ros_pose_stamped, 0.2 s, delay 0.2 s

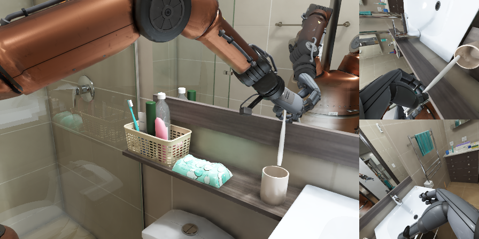R 533 -94 364, 29 90 -34, 90 -38 -22, 81, tips 13 -10 103, 18 89 104, 3 90 105, -11 90 102. L 666 514 234, 26 68 -68, -87 47 14, 4, tips 13 -29 104, 18 -47 105, 4 -46 105, -10 -44 103. Camera 301 -182 474, 10 94 -32, 99 -10 0
right_pose: {position: {x: 0.5326, y: -0.0939, z: 0.3641}, orientation: {x: -0.714, y: -0.398, z: -0.423, w: 0.392}}
right_gripper: {position: 0.0806}
right_thumb: {thumb_x: 0.0125, thumb_y: -0.0103, thumb_z: 0.1033}
right_index: {index_x: 0.0178, index_y: 0.0890, index_z: 0.1043}
right_middle: {middle_x: 0.0033, middle_y: 0.0896, middle_z: 0.1053}
right_ring: {ring_x: -0.0106, ring_y: 0.0899, ring_z: 0.1022}
left_pose: {position: {x: 0.6663, y: 0.5138, z: 0.2340}, orientation: {x: -0.447, y: 0.801, z: 0.256, w: 0.305}}
left_gripper: {position: 0.0045}
left_thumb: {thumb_x: 0.0128, thumb_y: -0.0295, thumb_z: 0.1037}
left_index: {index_x: 0.0177, index_y: -0.0471, index_z: 0.1052}
left_middle: {middle_x: 0.0038, middle_y: -0.0461, middle_z: 0.1053}
left_ring: {ring_x: -0.0103, ring_y: -0.0441, ring_z: 0.1025}

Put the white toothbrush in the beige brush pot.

right_pose: {position: {x: 0.5324, y: -0.0937, z: 0.3641}, orientation: {x: -0.714, y: -0.398, z: -0.423, w: 0.392}}
left_pose: {position: {x: 0.6648, y: 0.5111, z: 0.2081}, orientation: {x: -0.443, y: 0.803, z: 0.247, w: 0.313}}
left_gripper: {position: 0.0000}
left_thumb: {thumb_x: 0.0119, thumb_y: -0.0419, thumb_z: 0.0995}
left_index: {index_x: 0.0171, index_y: -0.0388, index_z: 0.1021}
left_middle: {middle_x: 0.0033, middle_y: -0.0421, middle_z: 0.1032}
left_ring: {ring_x: -0.0108, ring_y: -0.0428, ring_z: 0.1021}
